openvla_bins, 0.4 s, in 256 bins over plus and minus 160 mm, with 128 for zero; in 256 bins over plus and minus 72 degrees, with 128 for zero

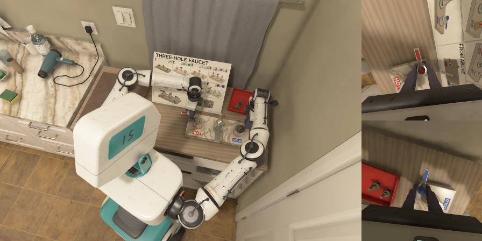R 364 19 1215, 1 50 86, -11 86 -50, 29. L 67 -34 1249, 1 51 86, 31 -82 48, 29. Base. Camera 1115, -1 -50 -86

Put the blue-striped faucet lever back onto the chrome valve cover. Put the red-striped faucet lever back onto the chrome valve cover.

125 114 101 128 128 128 1 129 115 101 128 128 128 1 128 128 128
